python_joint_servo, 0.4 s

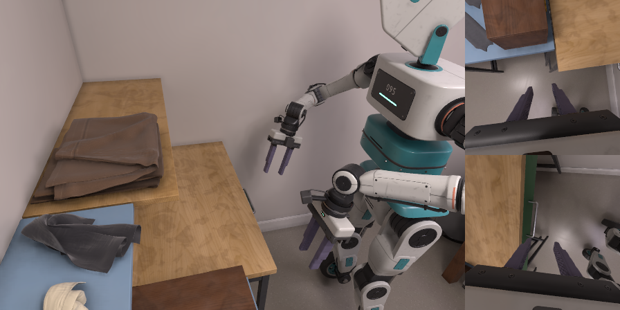R joints 36 43 -54 116 -133 80 137, 443 -145 844, 28 21 -94, -94 -14 -31, 60. L joints 106 64 -123 113 -101 64 59, 457 328 909, 20 3 -98, 14 -99 0, 50. Torso joints 408. Base. Camera 736 825 1575, -10 -83 -55, -99 10 3
right.servo_j([0.620, 0.757, -0.936, 2.031, -2.316, 1.402, 2.398])
right.gripper.move(0.060)
left.servo_j([1.845, 1.124, -2.140, 1.972, -1.771, 1.116, 1.031])
left.gripper.move(0.050)
torso.move(0.408)
base.move(0.000, 0.000, 0.000)

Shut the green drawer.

finish()
